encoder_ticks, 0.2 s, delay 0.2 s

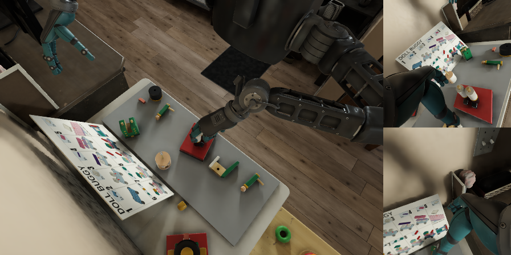R joints 78 53 -48 101 71 -93 92, 596 -246 345, 13 58 -80, 76 -58 -30, 96, tips 15 -12 123, 21 106 124, 4 106 125, -13 107 122. L joints 102 65 -101 136 67 -59 50, 425 138 164, -3 -2 -100, -87 50 1, 83, tips 15 2 124, 24 -96 125, 7 -96 126, -10 -40 66. Torso joints 303. Base. Camera 716 308 817, -36 -31 -88, -67 74 2
2940,2653,1500,3200,2851,991,3098,96,15,-12,123,21,106,124,4,106,125,-13,107,122,3204,2783,895,3598,2813,1379,2617,83,15,2,124,24,-96,125,7,-96,126,-10,-40,66,303,0,0,2048

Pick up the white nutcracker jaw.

2939,2654,1500,3201,2851,992,3098,96,15,-12,123,21,106,124,4,106,125,-13,107,122,3195,2760,889,3612,2715,1260,2847,83,15,2,124,24,-95,125,7,-96,125,-10,-40,66,304,0,0,2048
